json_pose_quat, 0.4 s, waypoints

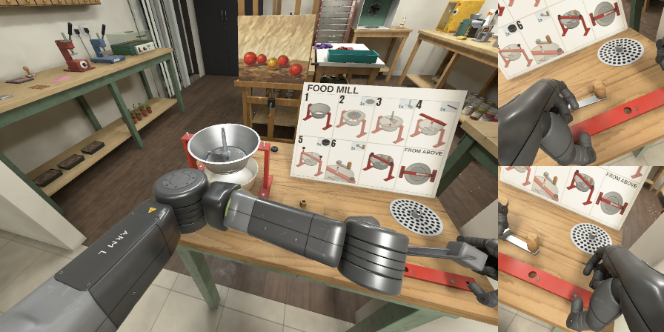R 372 -371 854, 3 34 -94, 99 -10 0, 24, tips 16 20 106, 17 74 108, 6 44 74, -10 40 66, -21 39 60. L 391 -209 853, -3 -34 -94, -99 10 0, 25, tips 16 -19 106, 16 -74 107, 6 -44 75, -10 -40 66, -21 -39 60. Base. Camera 161 10 1277, 75 13 -65, 15 -99 -3
{"right": {"position": [0.372, -0.371, 0.854], "rotation": [0.118, -0.731, -0.660, -0.129], "gripper": 0.024, "thumb": [0.016, 0.020, 0.106], "index": [0.017, 0.074, 0.108], "middle": [0.006, 0.044, 0.074], "ring": [-0.010, 0.040, 0.066], "little": [-0.021, 0.039, 0.060]}, "left": {"position": [0.391, -0.209, 0.853], "rotation": [0.127, 0.659, -0.732, 0.116], "gripper": 0.025, "thumb": [0.016, -0.019, 0.106], "index": [0.016, -0.074, 0.107], "middle": [0.006, -0.044, 0.075], "ring": [-0.010, -0.040, 0.066], "little": [-0.021, -0.039, 0.060]}, "base": [0.000, 0.000, 0.000]}

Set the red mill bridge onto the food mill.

{"right": {"position": [0.373, -0.368, 0.854], "thumb": [0.016, 0.019, 0.106], "middle": [0.007, 0.044, 0.074], "ring": [-0.010, 0.040, 0.065], "little": [-0.020, 0.039, 0.060]}, "left": {"gripper": 0.024, "thumb": [0.017, -0.020, 0.106], "index": [0.016, -0.074, 0.108], "middle": [0.007, -0.044, 0.074]}}
